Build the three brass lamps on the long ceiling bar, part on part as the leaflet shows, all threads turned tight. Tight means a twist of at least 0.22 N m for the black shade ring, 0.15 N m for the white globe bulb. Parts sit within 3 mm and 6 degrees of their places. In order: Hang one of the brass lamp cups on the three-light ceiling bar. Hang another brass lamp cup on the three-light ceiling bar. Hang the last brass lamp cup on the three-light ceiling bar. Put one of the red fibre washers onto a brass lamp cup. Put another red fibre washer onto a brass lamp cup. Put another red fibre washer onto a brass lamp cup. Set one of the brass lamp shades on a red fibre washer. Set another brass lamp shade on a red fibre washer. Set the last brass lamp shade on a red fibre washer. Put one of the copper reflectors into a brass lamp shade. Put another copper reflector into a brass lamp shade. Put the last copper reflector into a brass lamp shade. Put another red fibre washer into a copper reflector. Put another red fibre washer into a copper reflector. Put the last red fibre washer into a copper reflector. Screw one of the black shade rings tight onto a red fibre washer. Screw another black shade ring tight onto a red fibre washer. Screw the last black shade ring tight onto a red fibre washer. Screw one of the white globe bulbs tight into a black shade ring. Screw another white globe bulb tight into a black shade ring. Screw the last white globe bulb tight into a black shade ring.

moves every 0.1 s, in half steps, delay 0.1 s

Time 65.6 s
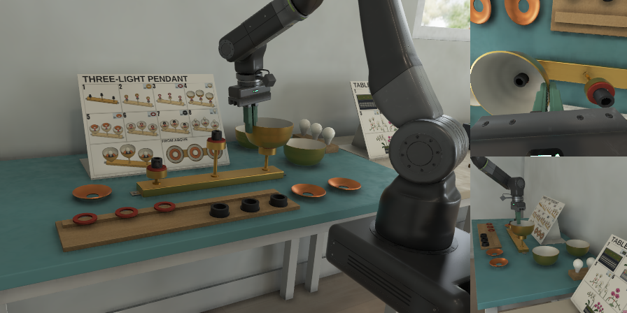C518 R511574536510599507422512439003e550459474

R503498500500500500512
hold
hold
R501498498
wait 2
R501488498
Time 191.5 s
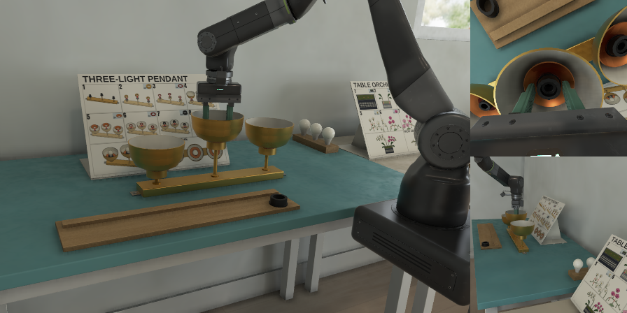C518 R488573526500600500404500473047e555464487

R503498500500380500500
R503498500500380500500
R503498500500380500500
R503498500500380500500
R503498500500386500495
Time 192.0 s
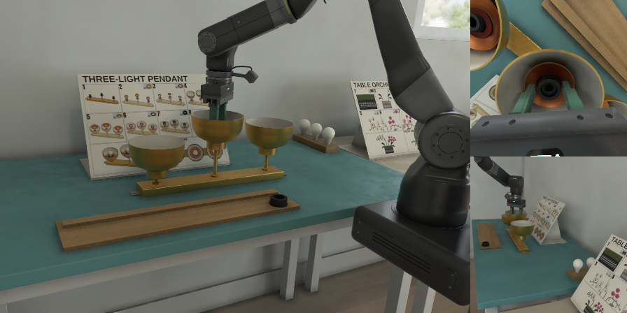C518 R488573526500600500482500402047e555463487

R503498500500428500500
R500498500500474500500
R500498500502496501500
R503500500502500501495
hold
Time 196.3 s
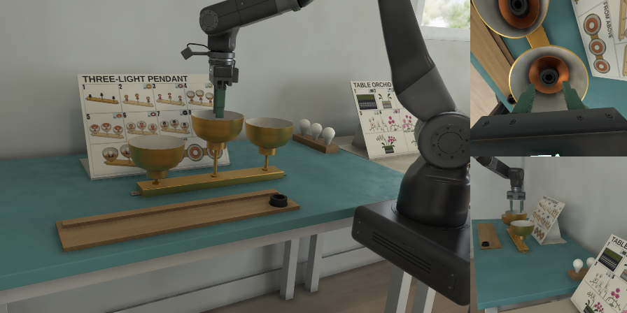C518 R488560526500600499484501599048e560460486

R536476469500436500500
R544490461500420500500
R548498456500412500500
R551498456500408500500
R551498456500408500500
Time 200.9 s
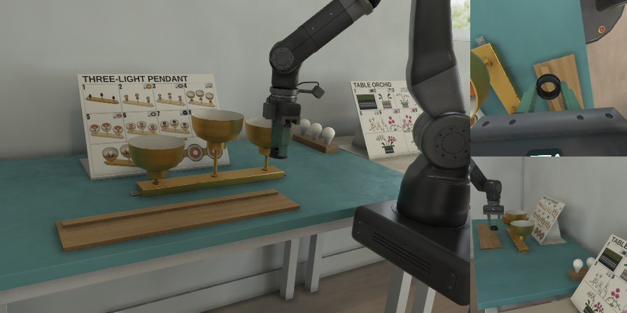C518 R526577506500600499535500406040e582450476

R500436557500420500500
R498446559501416498500
R499466562500412500500
R498484563500410500500
R498496566502408501500
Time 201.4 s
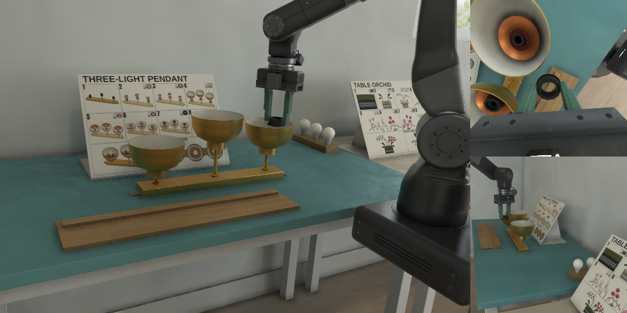C518 R526562521500600499590500456040e587449479

R499500564502406501500
R499500564502406501500
R498502563500410500500
R498510556500420500500
R499522544502436501500
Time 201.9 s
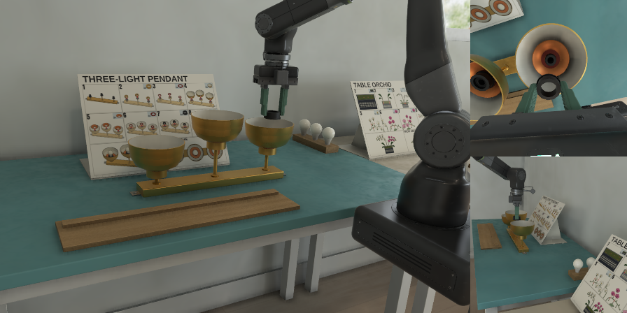C518 R525561537500600500595500530040e581452487

R500540527502458501500
R500554513502478501500
R502554504
R503542500
R501522498500500500500
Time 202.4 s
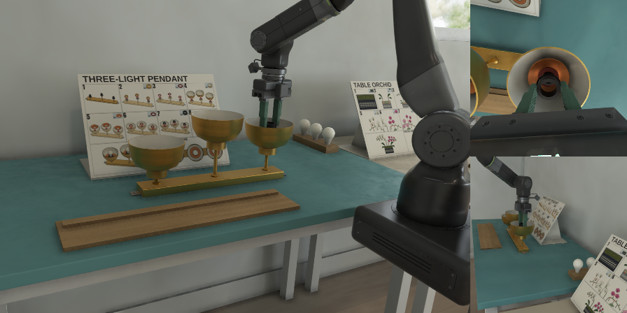C518 R524571546500600500575500566040e574456494

hold
hold
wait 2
R501502498
R501506498
R501510498
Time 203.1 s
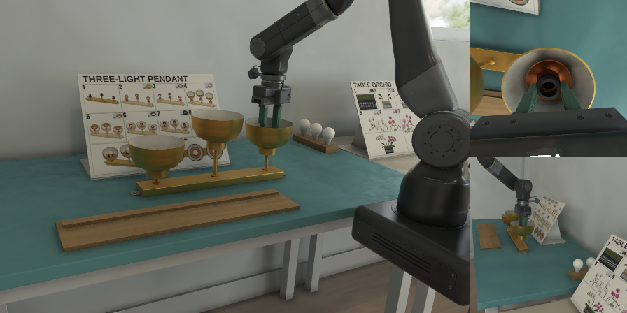C518 R524576546500600500575500567040e572457495

R503514500
R503514500
R503512500500508500500
R501506498500548500500
R501500498500594500500
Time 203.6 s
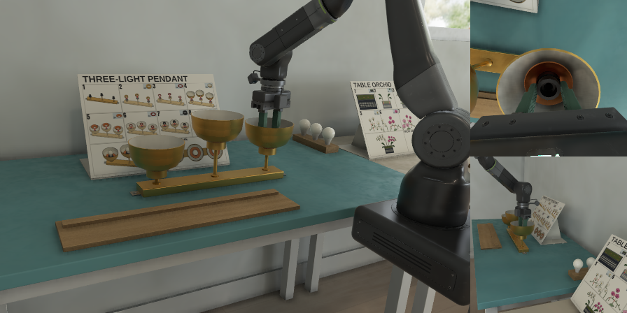C518 R524579546500600500576500565040e570458496

R501500498500616500505
R501500498500620500500
R501500498500620500500
R501500498500620500500
R501500498500622500500
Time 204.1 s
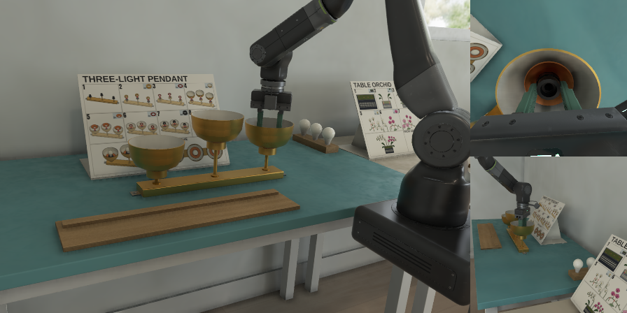C518 R524579546500600500596500473040e570458496

R501500498500622500500
R501500498500620500500
R501500498500620500500
R500500500500622500500
R500500500500622500500
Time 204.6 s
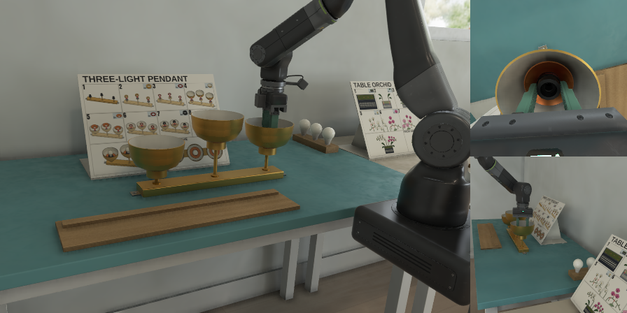C518 R524580545500600500518500402040e570458496

R500500500500620500500
R500500500500620500500
R500500500500620500500
R500500500499620502500
R502500501500622500500
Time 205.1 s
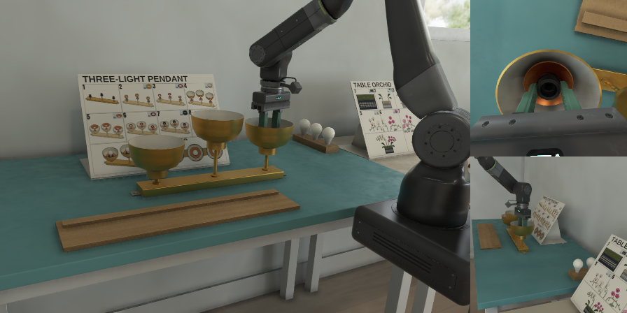C518 R524580545500600500427500431040e570458496

R502500501500622500500
R502500501502620501500
R502500501500620500500
R502500501500622500500
R502500501502622501500
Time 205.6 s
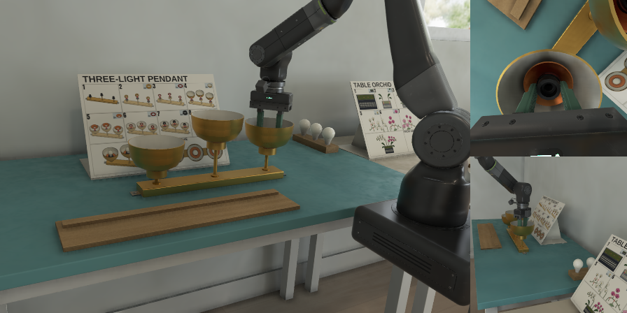C518 R524580545500600500410500544040e570458496

R503500500500620500500
R503500500500620500500
R503500500500620500500
R503500500500614500500
R503500500500572500500
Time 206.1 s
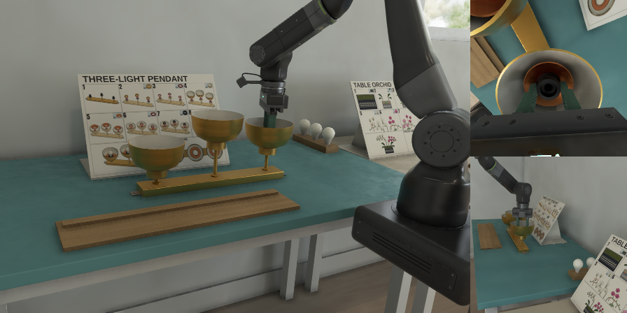C518 R524580545500600500500500600040e570458496

R503500500500528500500
hold
hold
R503500500500498500510
R503500500500498500508
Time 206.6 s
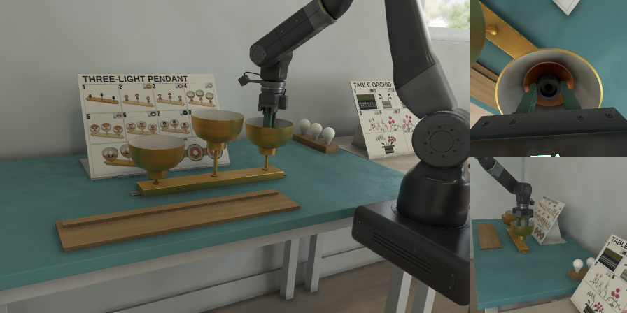C518 R524580545499600500532500595040e570458496

hold
hold
R501498498500492500500
R501498498500452500500
R500498500500406500500
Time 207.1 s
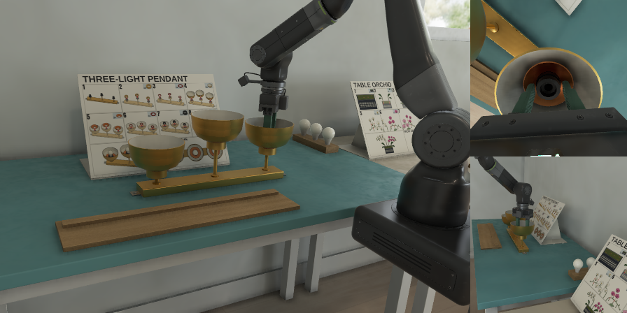C518 R524580545500600500525500597048e570458496

R500498500500384500500
R501498498500378500500
R503498500502378501500
R503500500502378501500
R503500500500378500500
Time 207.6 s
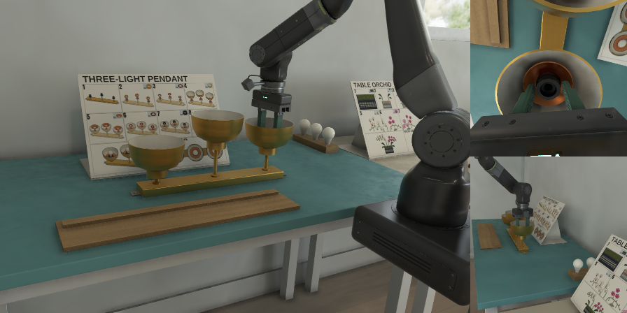C518 R524580546500600500428500569048e570458496

R501498498500378500500
R501498498500380500500
R501498498500380500500
R501500498500378500500
R503498500500378500500
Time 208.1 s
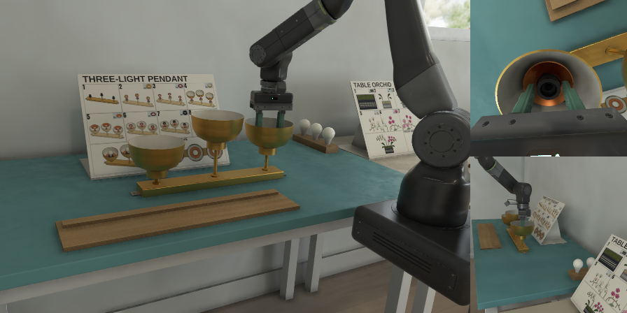C518 R524580545500600500406500465048e570458496

R503498500500378500500
R500498500500378500500
R501500498500378500500
R501500498500378500500
R503498500502380501500
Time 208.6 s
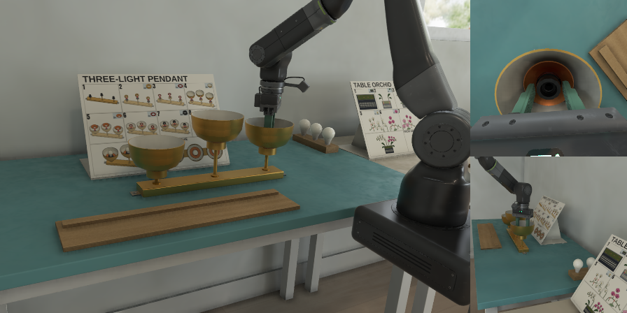C518 R524580545500600500490500400048e570458496

R503498500502380501500
R503498500500378500500
R501500498500378500500
R500500500500378500500
R501498498500386500495
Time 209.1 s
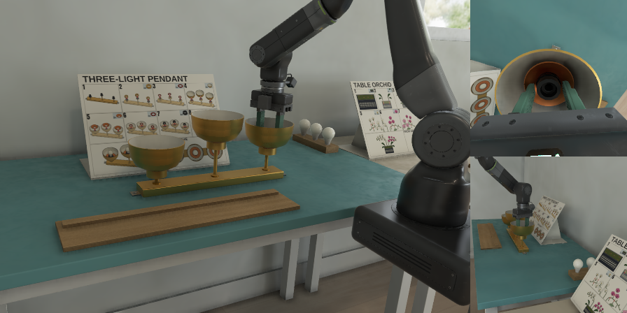C518 R524580545500600500585500447048e570458496

R501498498500428500500
R503498500502474501500
hold
R503498500500500500495
hold
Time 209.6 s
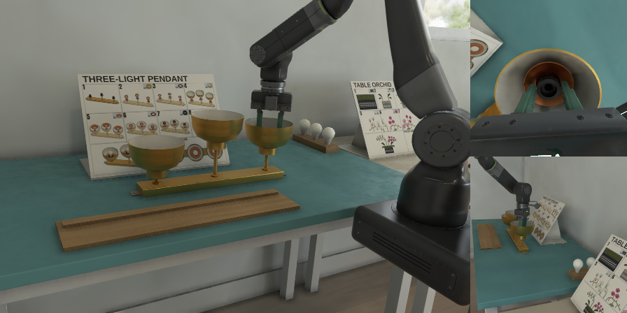C518 R524580546500600500599500488041e570458496

R501500498500500500495
hold
R501500498500508500500
R501500498500550500500
R501500498500594500500
R501500498500616500500
R501500498500622500500
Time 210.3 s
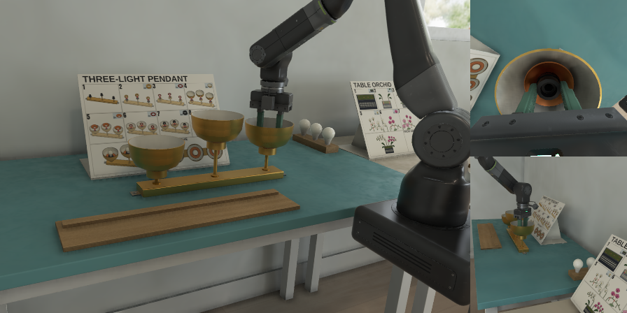C518 R524580546500600500589500455040e570458496

R501500498500622500500
R501500498500622500500
R500500500500622500500
R500500500500622500500
R500500500500622500500
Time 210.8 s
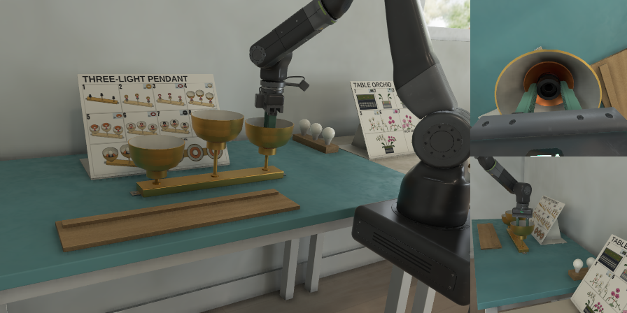C518 R524580545500600500499500400040e570458496

R500500500500622500500
R500498500500620500500
R500498500502620501500
R502498501502622501500
R502498501500622500500
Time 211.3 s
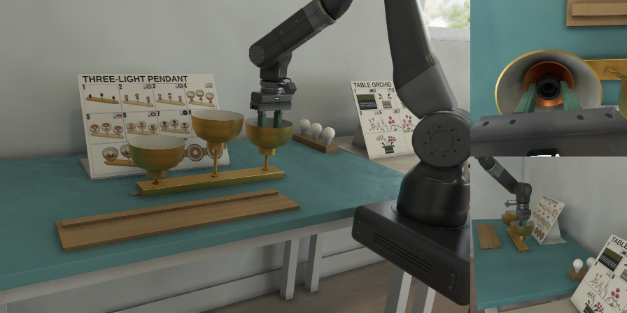C518 R524580545500600500410500457040e570458496

R502498501500622500500
R502498501500622500500
R502498501500622500500
R502498501500622500500
R503498500500622500500
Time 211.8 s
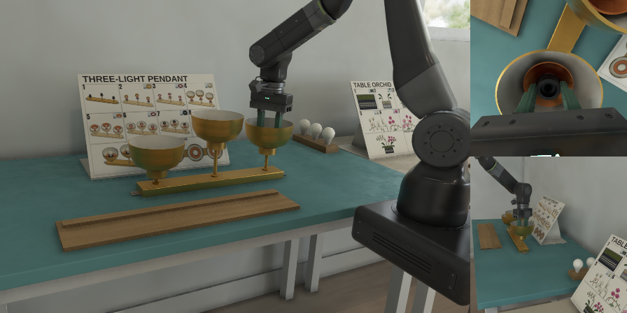C518 R524580545500600499422500562040e570458496

R503498500500622500500
R503498500501622498500
R503498500500612500500
R503498500500572500500
hold
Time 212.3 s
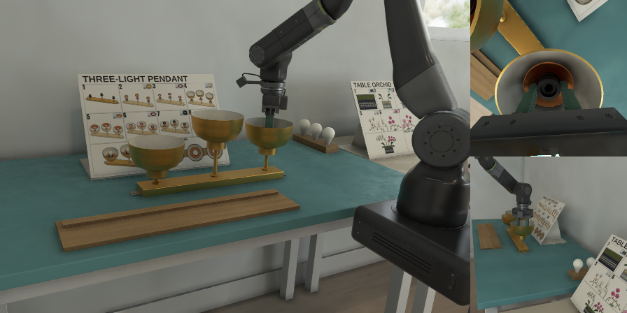C518 R524580545500600500519500598040e570458496

hold
R503498500500500500500
R503498500500500500510
R503498500500500500507
hold
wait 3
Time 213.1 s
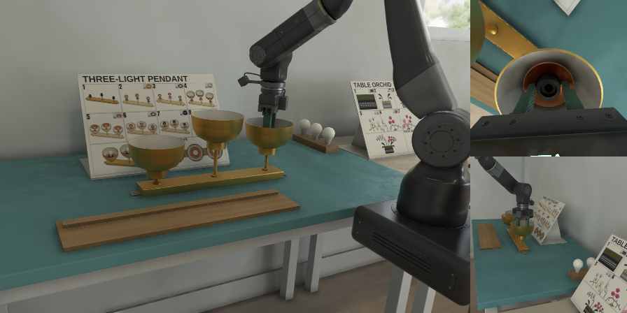C518 R524580546500600500531500595047e570458496

R501498498500492500500
R501498498500450500500
R501500498500406500500
R501500498500384500500
R501498498500380500500
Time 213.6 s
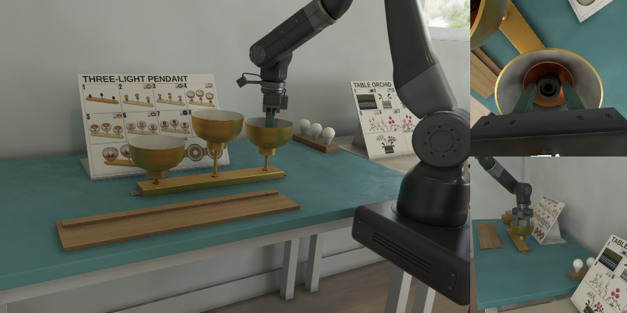C518 R524580545500600500507500600047e570458496

R503498500500378500500
R503498500500378500500
R503500500500378500500
R501500498500378500500
R501498498500378500500
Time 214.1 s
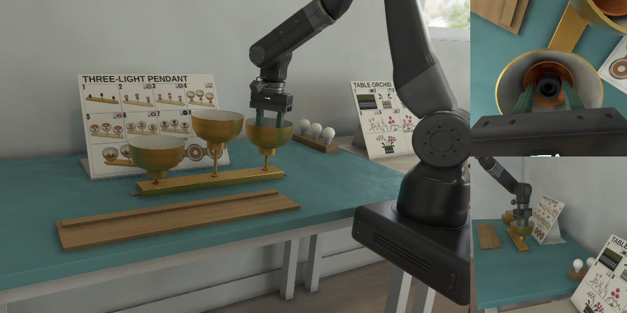C518 R524580545500600500414500551047e570458496

R500498500500380500500
R502498501500380500500
R503500500500378500500
R503498500500378500500
R501498498500378500500
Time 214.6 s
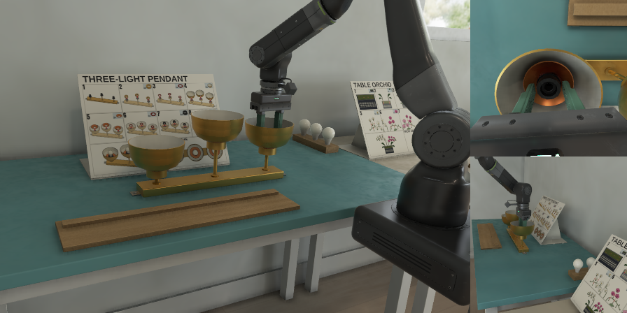C518 R524580546500600500423500436047e570458496

R501498498500378500500
R501500498500378500500
R501500498500380500500
R503498500500380500500
R503498500500378500500
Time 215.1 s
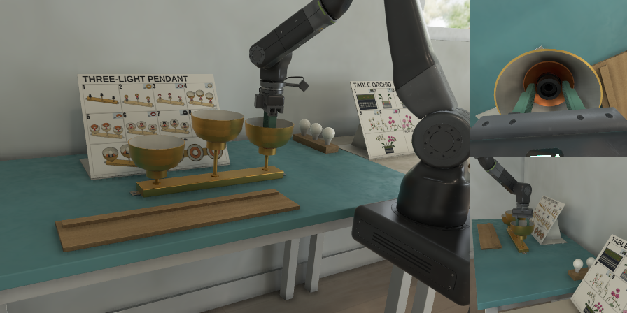C518 R524580545500600500523500403047e570458496

R503498500500378500500
R501500498500378500500
R501498498500386500495
R500498500500428500500
hold
